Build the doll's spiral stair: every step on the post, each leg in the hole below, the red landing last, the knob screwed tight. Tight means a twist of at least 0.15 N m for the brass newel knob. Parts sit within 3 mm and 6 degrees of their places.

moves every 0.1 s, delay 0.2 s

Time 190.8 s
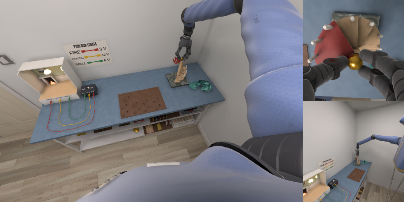C554 R572662487500600500598500520015t500481676i515518678m485518678e591529385 E486554

R499498500500559500500i500493497m500495498
R500498499500559499500t500508497i500491497m500494498
R500498499500559499500t500509497
R500498499500558500500m500494498
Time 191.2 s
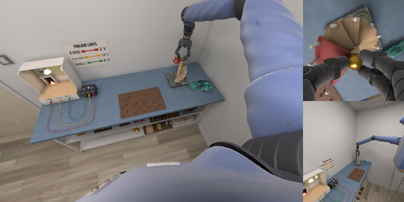C554 R572662488499600500593500463015t500481676i515518678m485518678e593535385 E486554

R500498498500557500500
R500498498500556500500
R500498498500556500500
R500498498500556500500
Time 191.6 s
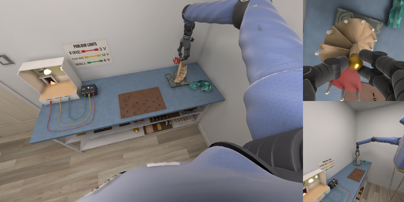C554 R573662488500600500525500403015t500481676i515518678m485518678e597544384 E486554

R500498497499556500500
R500498497499555500500
R500498497500554500500
R499498496500553500500e493512502
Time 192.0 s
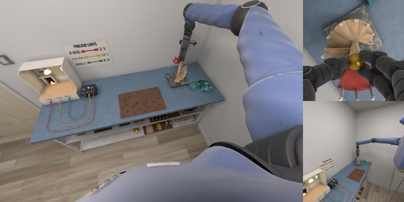C554 R573662488500600500448500415014t500481676i515518678m485517678e597550384 E486554

R499498496500553500500
R498498497500552500500
R498498497500552500500
R498498497499551500500
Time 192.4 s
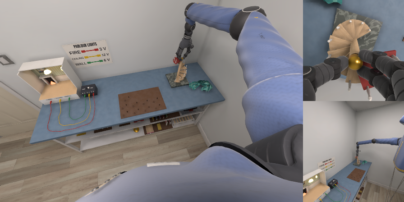C554 R574662488500600500406500466014t500481676i515518678m485517678e599553384 E486554

R498498497499551500500
R497498497500551500500
R497498497500551500500
R497498497500551500500
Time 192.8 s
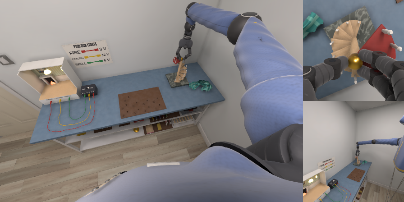C554 R574662488500600499412500547014t500481677i515517678m485517678e599558383 E486554

R497498497500550500500e489507503
R497498497500550500500e490501503
R497498498500549500500
R497498498500549500500e489503502
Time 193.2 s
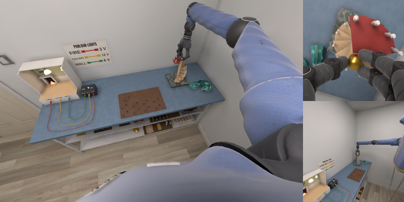C554 R573662487500600499465501594014t500480677i515517678m485517678e599560383 E486554

R497498498501549500500
R497498499501549500500e491502503
R497498499500549500500
R497498499500544500500e486500505
